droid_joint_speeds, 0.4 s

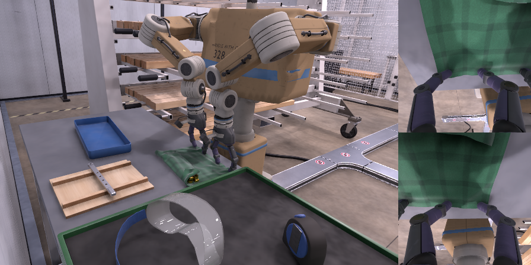R joints 91 -12 -121 97 -54 5 -60, 232 -16 16, -16 3 -99, -20 -98 0, 50, tips 0 -34 146, 0 33 146. L joints 93 7 -125 111 -56 -2 -89, 261 136 16, -12 2 -99, -16 -99 0, 50, tips 0 34 146, 0 -33 146. Torso joints 581. Base. Camera 904 653 459, -66 -66 -37, -72 69 5

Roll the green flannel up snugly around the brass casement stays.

[0.01, 0.01, 0.01, 0.01, -0.01, 0.01, 0.00, 0.67, 0.000, 0.010, 0.002, 0.000, -0.011, 0.001, 0.00, 0.00, 0.00, -0.01, 0.00, 0.01, -0.01, 0.68, 0.000, -0.012, 0.000, 0.000, 0.012, 0.001, -0.001, 0.000, 0.000, 0.000]
